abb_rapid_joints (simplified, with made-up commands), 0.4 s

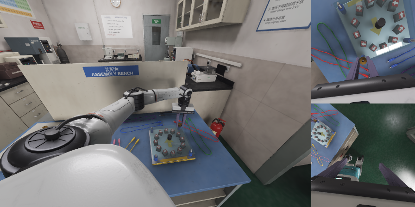R joints 150 32 -101 85 -39 115 -120, 336 -163 525, 0 0 -100, 0 -100 0, 128. L joints 74 44 -76 56 -102 86 -121, 578 407 64, 1 0 -100, -74 67 0, 26. Torso joints 404. Base. Head 54 32. Camera 123 72 575, 50 68 -53, 81 -59 0
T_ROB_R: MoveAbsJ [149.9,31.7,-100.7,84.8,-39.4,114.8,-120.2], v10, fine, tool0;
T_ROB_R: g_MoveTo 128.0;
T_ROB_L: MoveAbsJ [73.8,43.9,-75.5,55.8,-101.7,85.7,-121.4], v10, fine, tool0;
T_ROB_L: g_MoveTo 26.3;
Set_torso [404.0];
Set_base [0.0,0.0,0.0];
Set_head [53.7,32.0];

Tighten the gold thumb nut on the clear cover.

T_ROB_L: MoveAbsJ [74.6,44.1,-77.1,55.9,-100.5,85.2,-160.6], v20, fine, tool0;
T_ROB_L: g_MoveTo 0.0;
